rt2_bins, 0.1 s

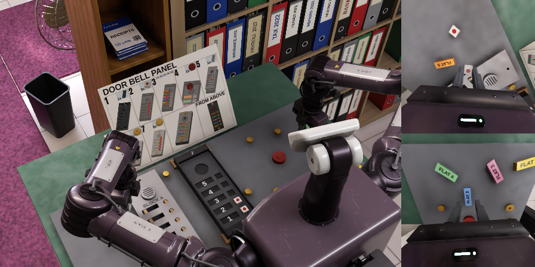R 471 -393 81, 0 0 -100, -100 -5 0, 33. L 544 223 76, 1 0 -100, 73 -69 1, 19. Base. Camera -305 503 1441, 54 -34 -77, -54 -84 0

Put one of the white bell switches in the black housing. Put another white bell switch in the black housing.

0 128 128 128 128 128 128 179 123 113 130 129 128 137 255 128 128 128
